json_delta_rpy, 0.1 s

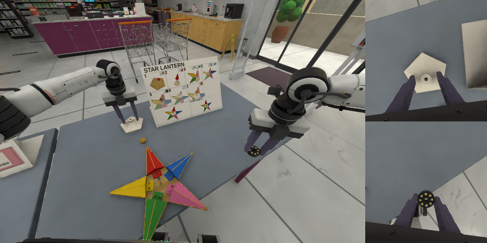R 400 -250 103, 0 0 -100, -22 -97 0, 42. L 589 296 47, 0 0 -100, 41 -91 0, 56. Base. Camera 151 3 494, 70 3 -72, 4 -100 0

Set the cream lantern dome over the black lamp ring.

{"right": {"grip": 0.22}, "left": {"grip": 0.12}}
